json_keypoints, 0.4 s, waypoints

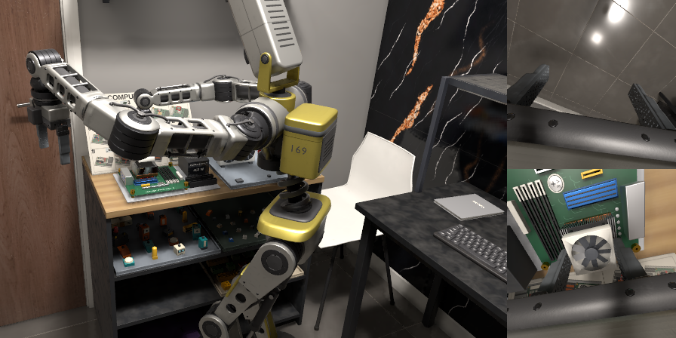R 555 -83 106, 1 0 -100, 64 77 0, 57. L 432 444 332, 0 0 -100, -92 38 0, 110. Base. Camera -401 1227 798, 34 -84 -41, -91 -40 7
{"right": {"points": [554.5, -82.6, 225.7, 530.6, -112.7, 105.7, 579.8, -53.3, 105.8]}, "left": {"points": [431.9, 443.7, 452.1, 371.7, 468.5, 332.1, 491.9, 419.0, 332.1]}, "base": [0.0, 0.0, 0.000]}

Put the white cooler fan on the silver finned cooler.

{"right": {"points": [555.7, -83.6, 214.3, 533.9, -109.8, 94.5, 576.7, -58.1, 94.2]}, "left": {"points": [432.0, 443.9, 452.0, 371.8, 468.6, 332.1, 492.0, 419.0, 332.0]}, "base": [0.0, 0.1, 0.000]}
